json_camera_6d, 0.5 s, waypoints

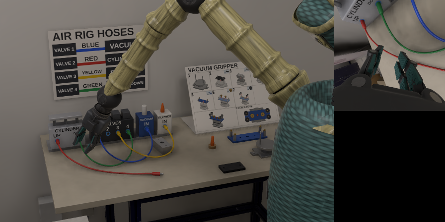R -306 121 1762, -46 74 49, 80 58 -13, 42. Camera 1745, 0 -92 -39
{"arm": {"position": [-0.306, 0.121, 1.762], "rotation": [0.384, -0.336, 0.860, 0.801, 0.585, -0.130], "gripper": 0.042}}

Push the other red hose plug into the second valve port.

{"arm": {"position": [-0.155, 0.158, 1.739], "rotation": [0.864, 0.094, 0.495, 0.338, 0.621, -0.708], "gripper": 0.042}}
